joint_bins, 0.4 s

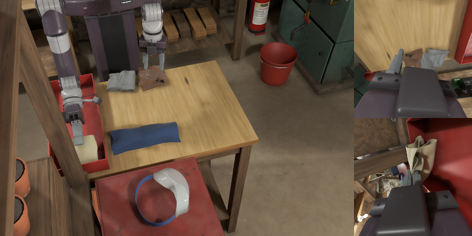R joints 1 68 28 67 -1 -46 90, 677 -197 899, 89 -1 -45, -45 0 -89, 6. L joints -9 35 17 106 9 19 -19, 440 118 979, 5 -6 -100, -33 -94 4, 50. Torso joints 816. Base. Camera 1532 -37 1874, -66 14 -74, 24 97 -3

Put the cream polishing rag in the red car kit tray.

127 134 131 128 130 132 127 9 128 128 128 128 128 128 128 134 128 128 128 128
